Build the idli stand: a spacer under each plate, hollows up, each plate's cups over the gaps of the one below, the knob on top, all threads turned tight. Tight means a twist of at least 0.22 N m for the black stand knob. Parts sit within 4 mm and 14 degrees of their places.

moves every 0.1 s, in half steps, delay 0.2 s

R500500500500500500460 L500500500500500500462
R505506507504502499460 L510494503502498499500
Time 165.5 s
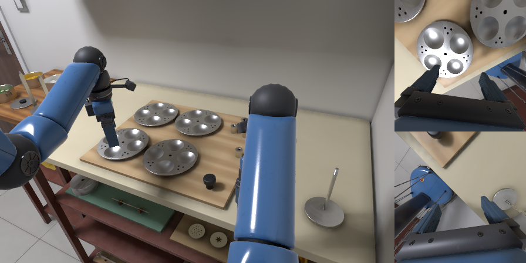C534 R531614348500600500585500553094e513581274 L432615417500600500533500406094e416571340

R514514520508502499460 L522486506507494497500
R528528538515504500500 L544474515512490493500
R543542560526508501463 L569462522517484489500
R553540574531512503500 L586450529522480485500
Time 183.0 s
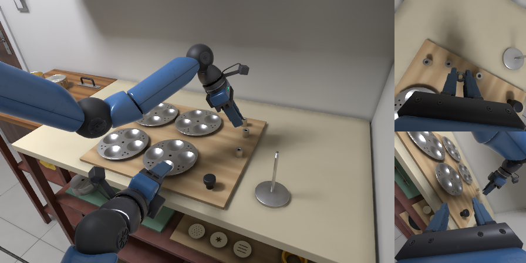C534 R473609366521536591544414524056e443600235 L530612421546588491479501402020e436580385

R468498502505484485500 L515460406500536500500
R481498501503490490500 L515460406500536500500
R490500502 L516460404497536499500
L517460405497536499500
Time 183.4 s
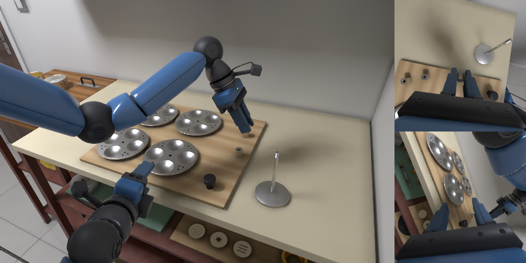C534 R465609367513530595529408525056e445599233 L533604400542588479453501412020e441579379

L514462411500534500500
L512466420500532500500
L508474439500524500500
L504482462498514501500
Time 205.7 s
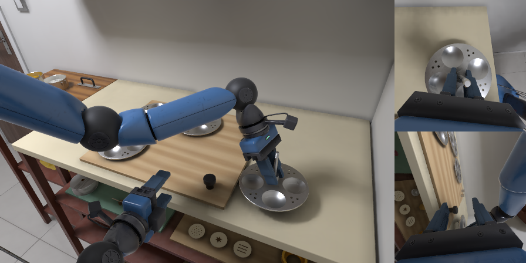C534 R477614364534518592506402517056e445598231 L545624371535588469434500425030e447576370

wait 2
L499500498
L498500501
L491492506
L484482513
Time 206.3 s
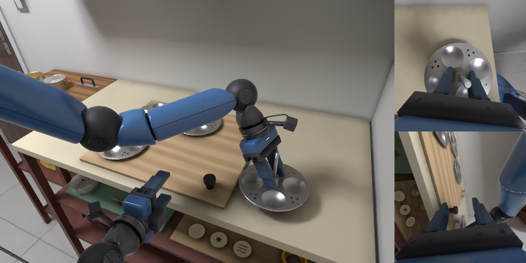C534 R477614364534518592506402517056e445598231 L544623372535588469434500425037e447576370

L475470523
L468464528
L471470524
L481478516
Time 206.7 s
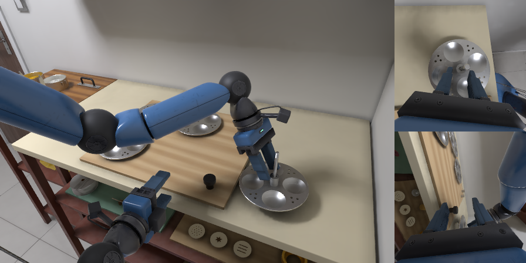C534 R477614364534518592506402517056e445598231 L539618376535588469434500425037e443579371

L490488508
hold
L500500500
hold
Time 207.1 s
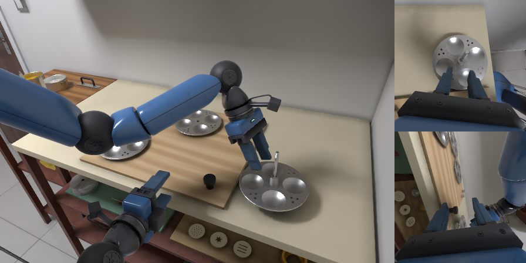C534 R477614364534518592506402517056e445598231 L537615378535588469434500425037e442580372

B500501500
B504508498
B511519495
B515525494
B512522495
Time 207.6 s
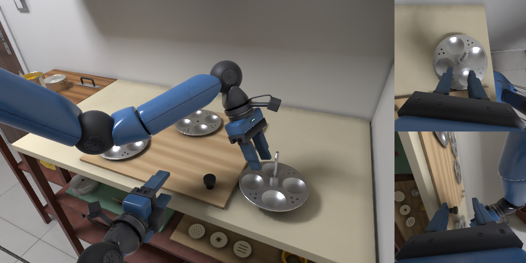C534 R477614366535517592506401516056e443598235 L537614380535588469433500425037e441580376

hold
R500498496
hold
hold
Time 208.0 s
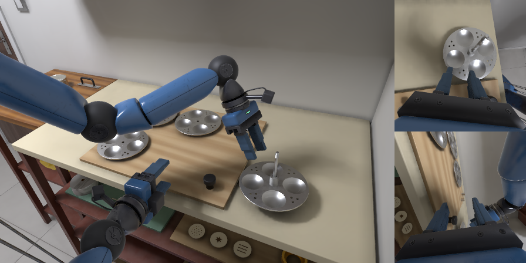C534 R476615376535519592506402518056e442598241 L535616390535588467433499426037e441580383

hold
hold
hold
hold
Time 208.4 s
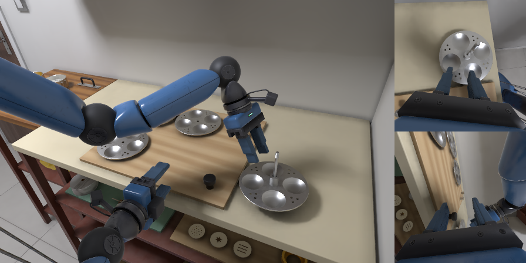C534 R476614372535517592506402516056e442598240 L536615385535588469433500426037e441580381

hold
L502498493502500499500
L497498499500498500525
L481500507500496500500
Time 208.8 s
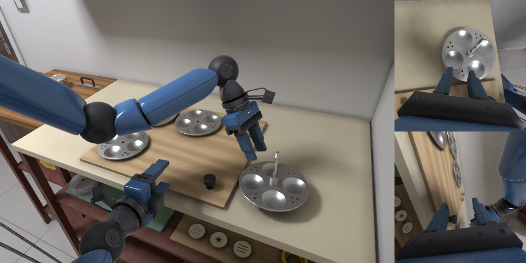C534 R476614373535518592506402517056e442598241 L536615387535588468433500426037e441580382

L462502517500490500500
L437504525501482502500
L415506531501476502500
L404506533501474502500
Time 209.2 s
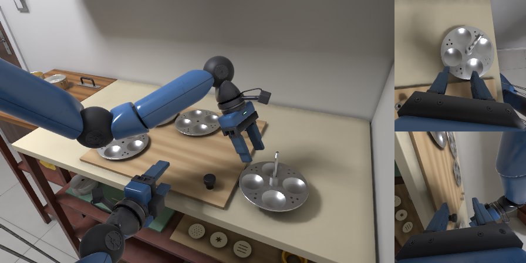C534 R476614373535518592506402517056e442598241 L528615390537588472439500421062e434587381

L398506536501472502500
L397506538501470502500
R501498504 L397508538501470504500
R503496514498498501500 L397508538501472504500
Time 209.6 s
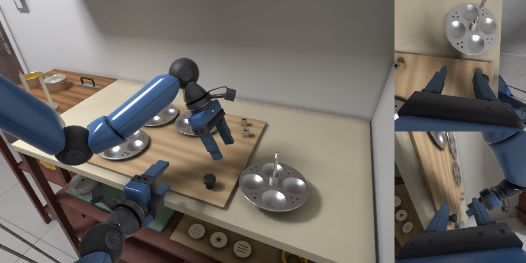C534 R476614373535518592506402516056e442598241 L509616397541589479455500411062e416598379

R506494528496496501500 L397508538499472503500
R513490544494494502500 L404506535499474503500
R516488556494492502500 L410506533501474504500
R517486571492488501500 L406508535501474504500
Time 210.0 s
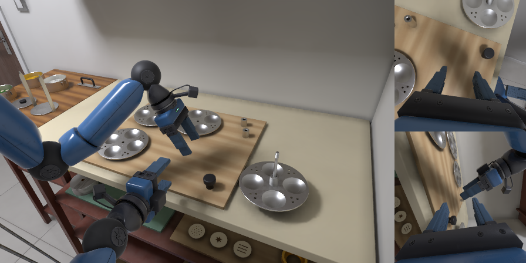C534 R477613377533520592507402519056e441601247 L487618405543589489475500403062e399604375

R519486581490484502500 L401508537501472502500
R506498547493478503500 L399506537499472503500
R487516494498476501500 L395508539500470504500
R474528450506478500500 L394506537501470504500
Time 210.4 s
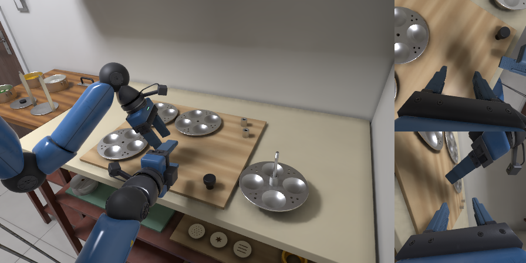C534 R482610393523525594506403524056e442606263 L466619414543590498495500400062e386607369

R469532426510484498500 L395506534501472502500
R471532419510488498500 L398506536499472503500
R472530427508490499500 L402506536500472504500
R480522448506492500500 L422506531501478504500
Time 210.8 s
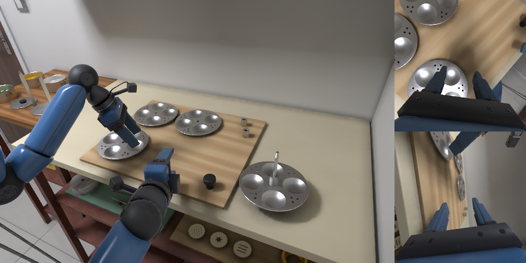C534 R476617381509522597502402522056e433601251 L443621422542591507517500401062e378607361

R487514466504494500500 L447506523501486502500
R493508481 L473504513501492502500
R497502493502498499500
L500500500
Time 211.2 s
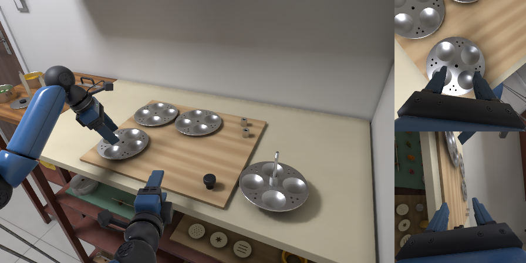C534 R472621371505518598501402518056e427598246 L428622428539591513531500405062e376607357

hold
hold
hold
hold
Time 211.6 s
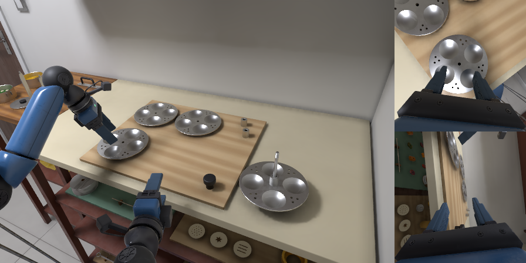C534 R471622370504517598501401517056e427598246 L427622428538591513532500405062e376607357

R500500500
hold
R500502500 L498498501
L499498503
hold
L500500500
R500500500
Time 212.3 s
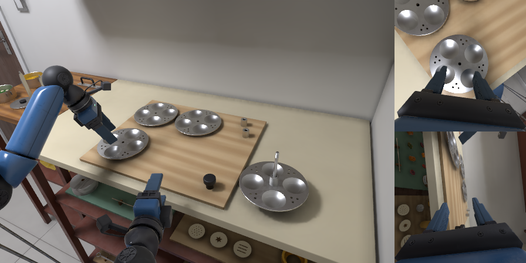C534 R471622370504517598501401517056e427598246 L427622428538591513532500405062e376607357

hold
L500508500
L500518500
L499532503
L499542503499500498500
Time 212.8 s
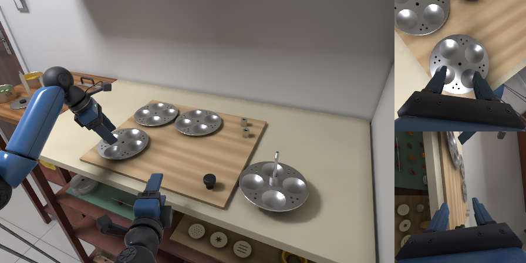C534 R471622370504517598501401517056e427598246 L427624429538591513532501405062e376607356

L501540502
R500500500 L500530500
L500516500
hold
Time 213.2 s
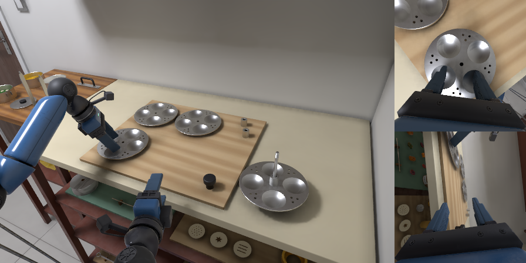C534 R471622370504517598501401517056e427598246 L427632429539591513532500405062e375607353

L500506500
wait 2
R495502498 L506506493498502501500
R488506492 L516506481498506501500
R479510485 L527506470500510500500
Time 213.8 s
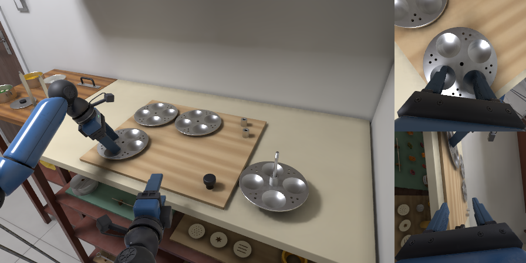C534 R471622370504517598501401517056e427598246 L427632429539591513532500405062e375607353

R470514477498500501500 L531506464498512501500
R472514477 L535506463498514501500
R478510483 L536506460500514500500
R488506492 L534506461498514501500
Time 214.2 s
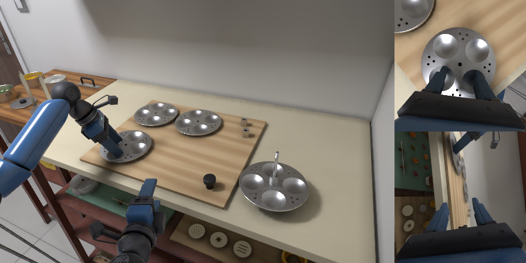C534 R466625366504518598501402518056e427595239 L433632423540591510525500403062e372607352

L533506463498514501500
L535506463498514501500
L534506461498516501500
L534506461498516501500
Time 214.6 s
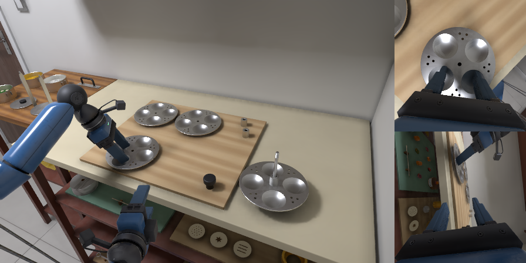C534 R464626365504518598501402518056e428594238 L440632415541591506515500401062e370606352

L534506461498514501500
L536506460498514501500
L536506460498514501500
L534506461498514501500
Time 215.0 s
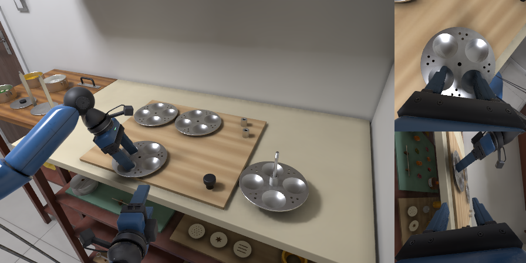C534 R464626365504518598501402518056e428594238 L448632405541591501502500400062e369607354

L532506462498514501500
L534506461498514501500
L534506461498514501500
L532506466498514501500
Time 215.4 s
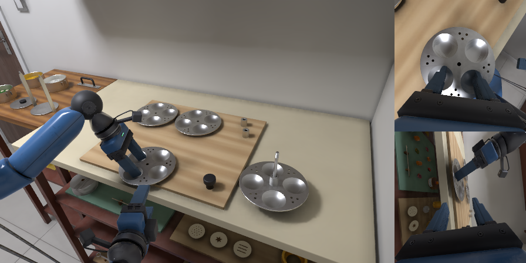C534 R464626365504518598501402518056e428594238 L455632397541591497492500400062e370607356

L527506470498512501500
L517506478498508501500
hold
L503506497
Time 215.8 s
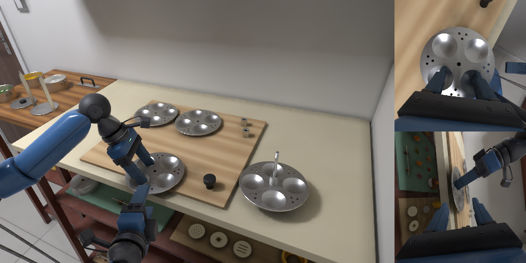C534 R464626365504518598501402518056e428594238 L460632391540591494485501401062e371607359

hold
hold
R501502513500504500500 L501490497
R501502523500508500500 L504472500498500501480
R500502532500510500500 L525452514499498498500
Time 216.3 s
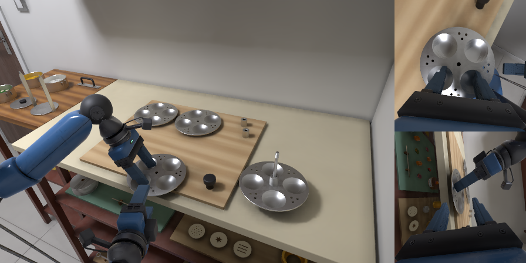C534 R464626367506518598501402518056e430595237 L460630391540591494484500401062e372607359

R499502537500510500500 L545446527499496498500
R499500537 L568464542499494498500
R501500530 L586486554499492498500
R503502525 L592496560499492498500
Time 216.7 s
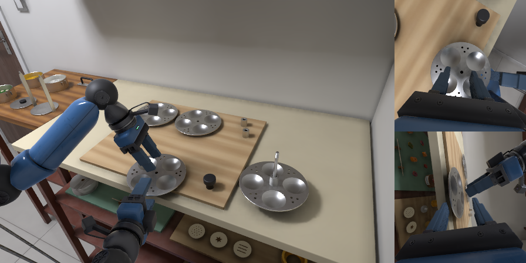C534 R464626373511517598502402517056e439598240 L470622396541591494487500401042e385607366

R504502520500500500460 L594496560501492497500
R501500513500500500460 L594494558500492496500
R499500503500500500460 L594494558500492496500
R499500498500500500460 L592496559501490497500
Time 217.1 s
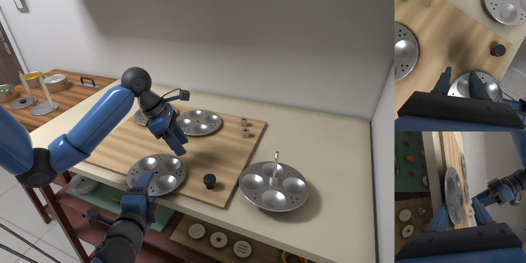C534 R464626378511517598502402517049e440600244 L491621409543590496493499400042e403603376

R500500500500500500465 L594496558501490497500
R500500500 L594496560500492496500
L592496560500492496500
L589496557500490496500
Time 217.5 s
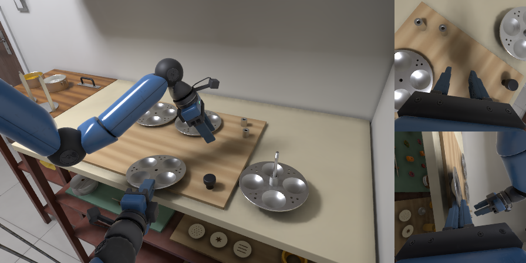C534 R464626378511517598502402517003e440600244 L512620422545589499499499400042e420594386

L581496552503492497500
L560496539503494497500
L539498523501496497500
L520500512
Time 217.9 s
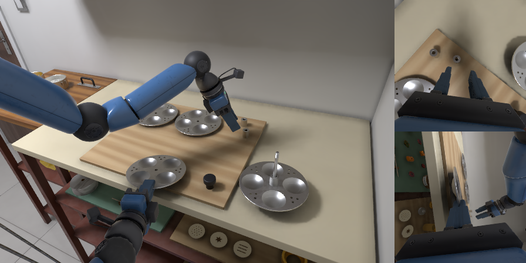C534 R464626378511517598502402517003e440599244 L529619432546589502505500400042e433583393

hold
hold
hold
hold
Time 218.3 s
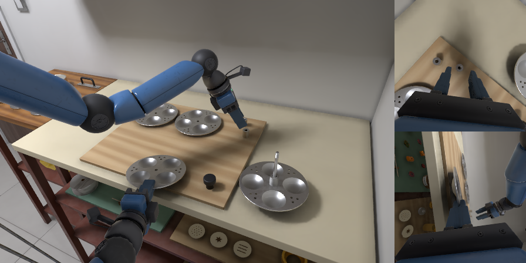C534 R464626378511517598502402517003e440600244 L532619434547588502506500400042e435581394

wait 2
R500484500504500500500 L507514502
R500468500510500498500 L514528503
R500458500514500499500 L518534502
R500452500516500498500 L518536502
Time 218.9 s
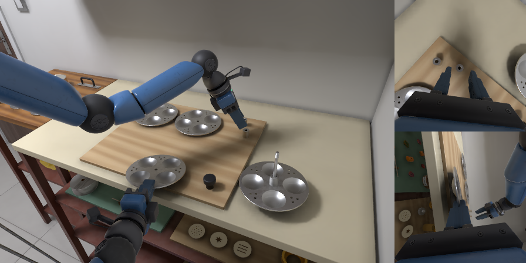C534 R464623378511514598502401514003e440599244 L533622434547588502506500400042e436580394

R498452501516500498500 L516536502
R499456503516500498500 L509532501
R499464503513500499500 L504522500
R500478500 L502510499
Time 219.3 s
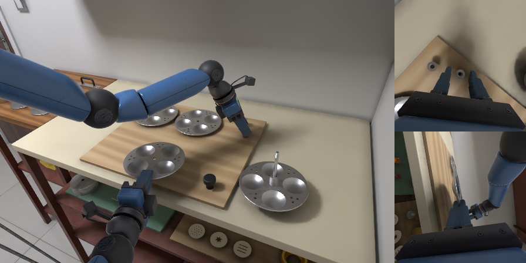C534 R464614378512503599500400503003e440599243 L537630435547588502506500400042e439577395

R500490500504500499500
hold
L500498500500498500460
L500500500500498500460
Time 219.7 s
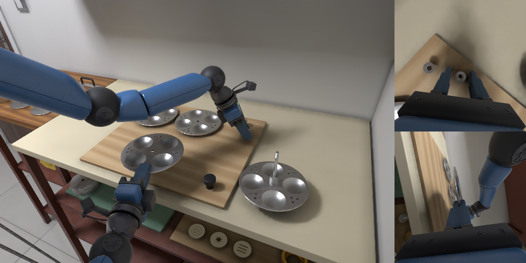C534 R464611378512500599500400500003e440599242 L537632434547588503506500400042e439577395

L500500500500500500460
hold
hold
L499498498500500500467
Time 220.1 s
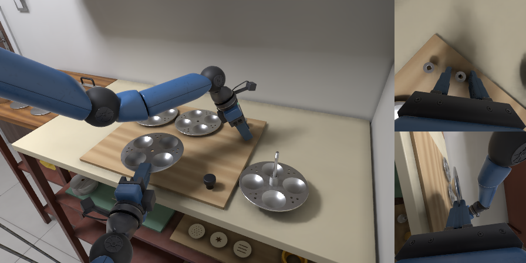C534 R464612378512500599500400500003e440599242 L537632435547588503507500400040e439577395

hold
hold
hold
hold
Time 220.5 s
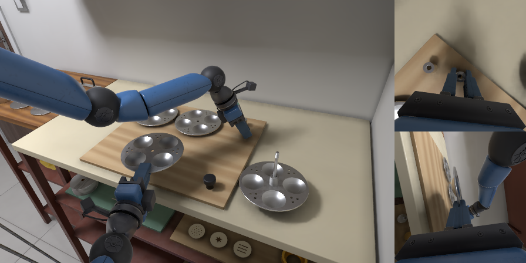C534 R464611378512500599500400500003e440599242 L537632434547588503507500400021e439577395

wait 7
R500496500
hold
hold
R514490497503498501500 L498484501
R529484493503494501500 L496464500
R547478488500490500500 L494442491500504500500
R560472483500486500500 L493426481500508500500
R572470480500486500500 L498418467500512500500
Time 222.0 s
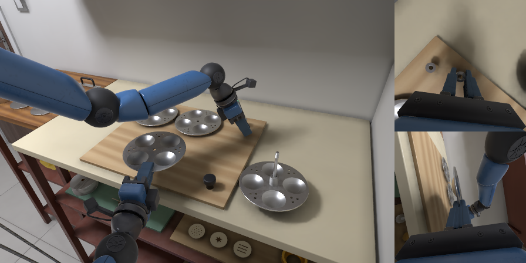C534 R468609377508500600500400500003e432599246 L536626434547588503506500400021e438578395

R582466479502484499500 L503416452500518500500
R589466474502486499500 L505412442500524500500
R594468472502490499500 L506410438501526502500
R595470474 L507410435501526502500
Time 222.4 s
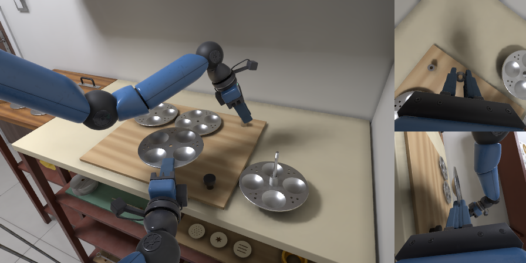C534 R485603372496500600500400500003e427603264 L536608426547588498495500400021e440577392

R597472475501502502500 L507410435498526501500
R599476474501510502500 L505420425498530501500
R599480474502516499500 L506438416500534500500
R602482475502520499500 L507466407500536500500
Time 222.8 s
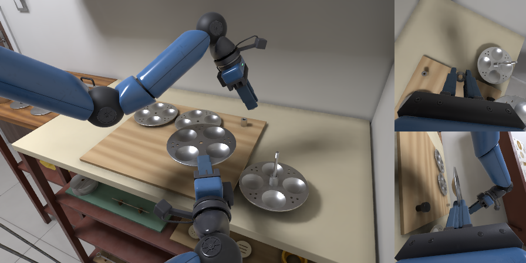C534 R509597364496501600501400501003e438607276 L537587410545588487472500404021e445573390

R604484474503524501500 L508494405500538500500
R600488476502524499500 L506514405500538500500
R593494479502522499500 L506524410498536501500
R567506489502516499500 L504524428498528501500
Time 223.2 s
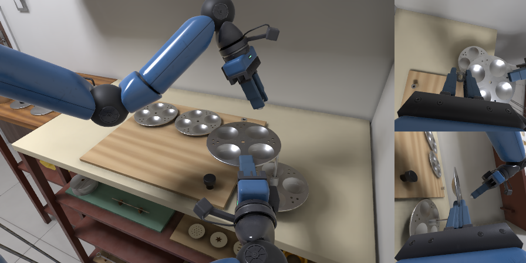C534 R531594358512500599500400500003e448607280 L538584389540588476446501416021e448572383

R531518503 L502516450499518498500
R506518510500502500500 L501508474499510498500
L498502490
hold
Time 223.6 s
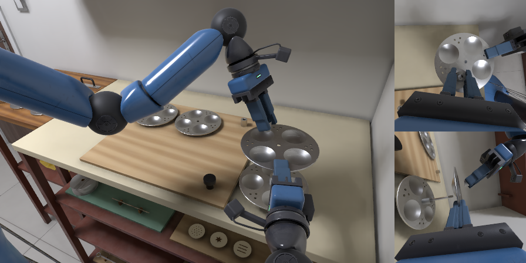C534 R541596357519500598500400499003e452607281 L539588377536588470434501424021e448573379

hold
hold
hold
hold
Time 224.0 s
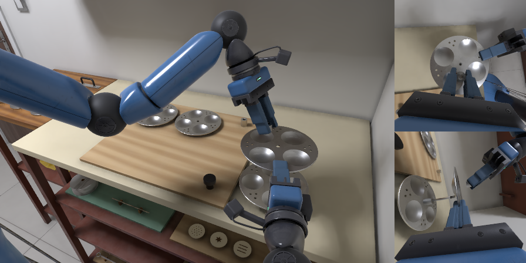C534 R541597357519500598500400500003e452607281 L538588377536588469434500425021e448573379

R498500501
R499506498
R499514498
R499518498
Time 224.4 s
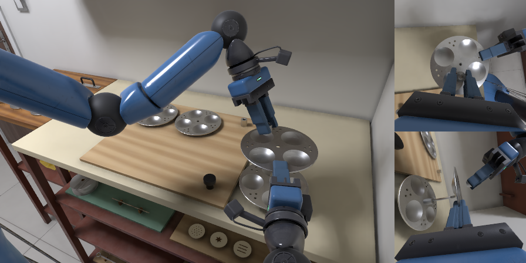C534 R541597357519500598500400500003e452607281 L539588377536588469434500425021e448573379

R499518498
R500518500
R500524500
R498538501
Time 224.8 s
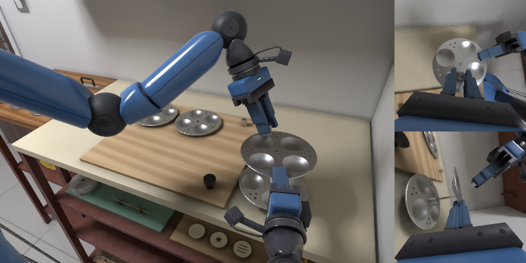C534 R541602357519500598500400500003e452607281 L539588377536588469434500425021e448573379

R500554500
R500558500
R499554498
R499540498
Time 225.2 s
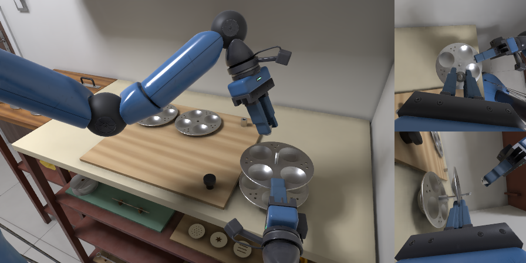C534 R541613357519500598500400500003e452607281 L539588377536588469434500425021e448573379

R500524500500500500514
hold
R498500501
hold
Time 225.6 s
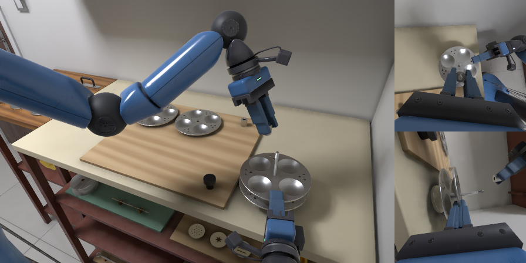C534 R541619357519500598500400500003e452607281 L539588377536588469434500425021e448573379

hold
hold
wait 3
R497500486 L508510493
R495500470 L518522485
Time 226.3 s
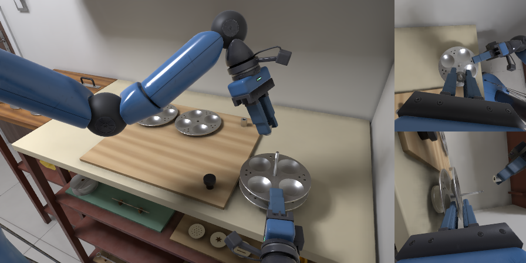C534 R541619357519500598500400500017e452607281 L539588377536588469434500425021e448573379

R492498452 L525532477
R490496442 L528536474500500500500
R491496450 L519534482
R493496466 L508528493
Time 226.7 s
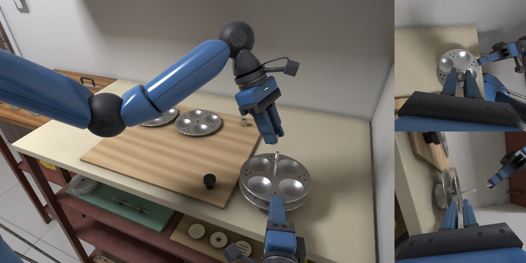C534 R539619346519500598500400500017e449607280 L544596372535588469434500425021e450572376

R495496483 L500524500
L499522503
L498534501
L500550500
